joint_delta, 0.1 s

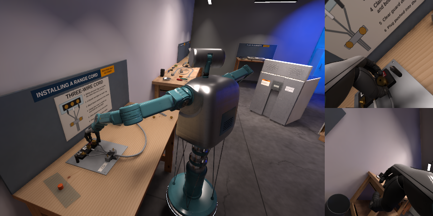R joints 43 109 -93 122 -71 -45 164, 376 -498 132, 65 2 -76, 76 -16 64, 18, tips 17 23 106, 17 70 108, 6 44 75. L joints 28 90 -49 85 64 -32 45, 424 634 52, 0 0 -100, -86 -51 0, 36, tips 15 -21 124, 24 -73 125, 6 -72 126. Torso joints 344. Base. Camera -474 868 723, 65 -61 -45, -67 -74 4

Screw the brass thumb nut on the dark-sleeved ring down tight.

R500500500500500500500501t500500500i500500500m500500500 L504492504489507495484501t500500500i500500500m500500500
